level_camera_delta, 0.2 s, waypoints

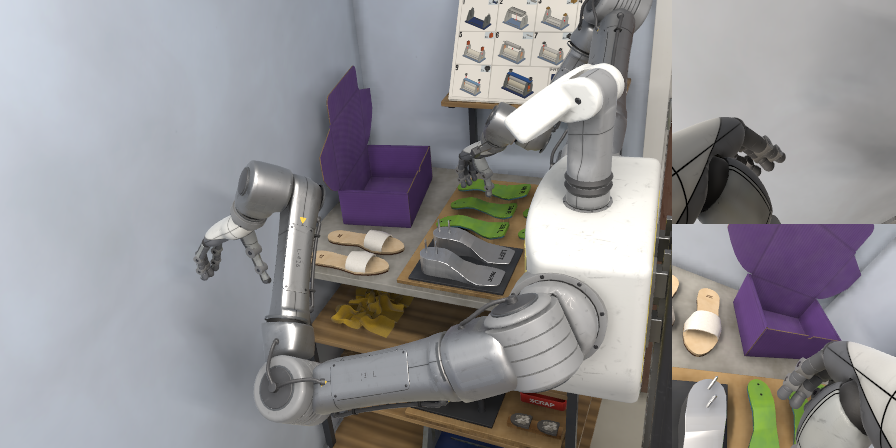R 226 923 1596, 4 100 -1, -49 3 87, 67, tips 12 9 134, 25 93 136, 6 92 135, -11 93 131. L -296 765 1118, 0 100 0, 92 0 -39, 104, tips 9 10 133, 25 -112 135, 6 -113 135, -11 -113 131. Base. Camera 1119, -8 52 85, 99 14 0

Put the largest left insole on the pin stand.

R527518515502519498499t500500500i500500500m500500500r500500500 L500500500500500500500 B500500500
